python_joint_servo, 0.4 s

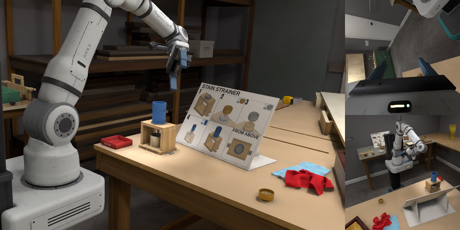R joints -2 23 94 -36 110 38, 457 -112 355, -63 -57 -53, 22 52 -83, 88. Torso joints 499. Camera -486 -833 506, 77 60 -23, 62 -78 5
arm.servo_j([-0.027, 0.397, 1.634, -0.627, 1.925, 0.663])
arm.gripper.move(0.088)
torso.move(0.499)

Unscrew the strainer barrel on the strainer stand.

arm.servo_j([-0.058, 0.483, 1.416, -0.292, 1.893, 1.279])
